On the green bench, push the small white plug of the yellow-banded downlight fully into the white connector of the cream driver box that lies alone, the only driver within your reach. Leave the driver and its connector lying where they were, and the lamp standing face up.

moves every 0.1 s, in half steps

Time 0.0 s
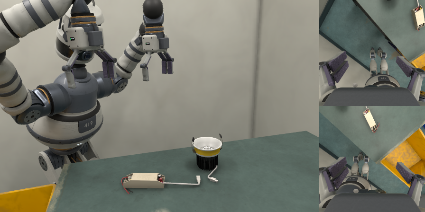C518 R452534417500600500443500418120e393507403 L495543468500600500443500418120e488503533

R500500500500500500486
R514508499500494497500 L503500503
R537518498499484493500 L507500512e510506510
R570534497499472486500 L515500521e520514518
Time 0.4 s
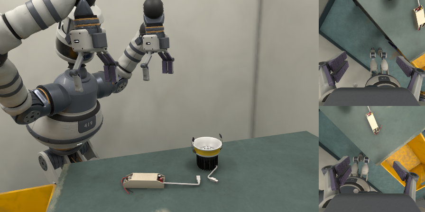C518 R456536417503600500448501414105e394508403 L496543469500600500443500418120e489504534

R597544495496462480500 L520500528e522516523
R611552494497456477500 L524500532
R617554495497454474500 L525500534
R617556495497454474500 L525500534
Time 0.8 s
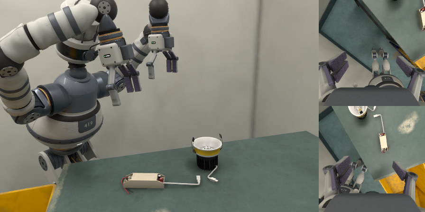C518 R477546416516599501475506403106e404513402 L500543476500600500443500418120e492506539

R619556493497454474500 L522500533
R619554493496452473500e560546497 L522500533
R620554495496452473500e561556499 L525500534
R618556496497452471500 L523500531
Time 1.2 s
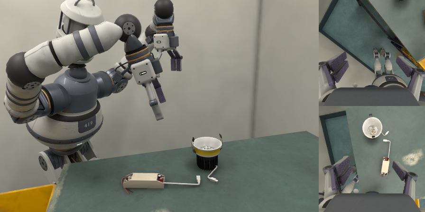C518 R499557415530595507507505400106e416521402 L505544482500600500443500418120e494507545

R617556495498454473500 L516500523
R614562497497458474500 L509500514
R605570502497466477500 L505500506
R586572507496476483500
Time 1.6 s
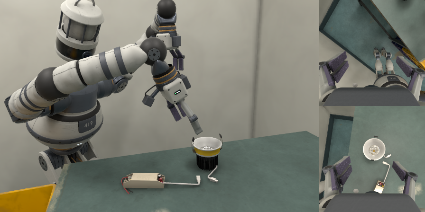C518 R520569415540590516533502406106e430532407 L507543485500600500443500418120e494508547

R562566506498486488500
R535544505
R515522503
hold
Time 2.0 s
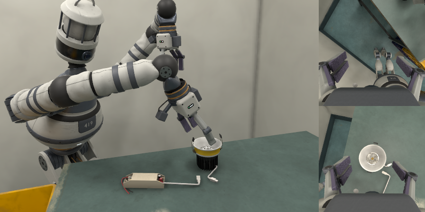C518 R526577416541589518537501407106e436538411 L507543485500600500443500418120e494508547

hold
hold
R511520504
R521542506
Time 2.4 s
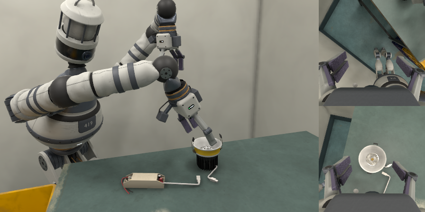C518 R526577417542589517537500407106e436538411 L507543485500600500443500418120e494508547

R526554510
R522544508
R514526507499498498500
hold
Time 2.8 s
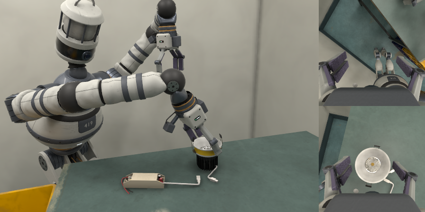C518 R530586418542589517538500407106e439543414 L507544485500600500443500418120e494508547

hold
R500500500500500500468
hold
R500500500
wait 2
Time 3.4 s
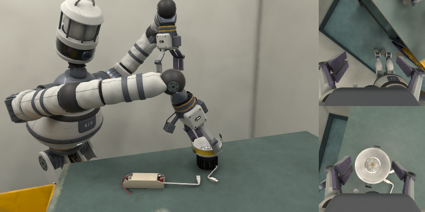C518 R530586418542589517538500407096e439543414 L507544485500600500443500418120e494508547

hold
hold
hold
R501498502500502500500
R503494503500510500490
